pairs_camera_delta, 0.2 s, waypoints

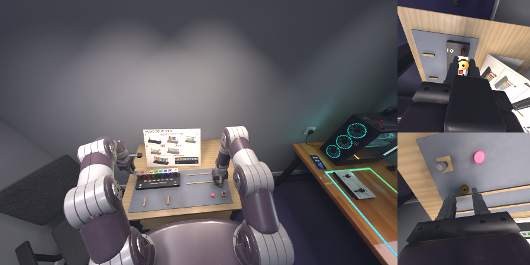R 132 331 893, 0 72 69, -100 6 -6, 39. L -427 239 847, 0 71 70, -3 -70 71, 25. Base. Camera 928, 0 -72 -70

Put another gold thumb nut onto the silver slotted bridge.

R: position x=-2 y=+13 z=+17 rotation rx=+0.2 ry=-0.2 rz=+0.0 | L: position x=+0 y=+0 z=+0 rotation rx=-0.3 ry=+0.0 rz=+0.2 grip=-25 | base forward=+0 left=+0 turn_left=+0.0
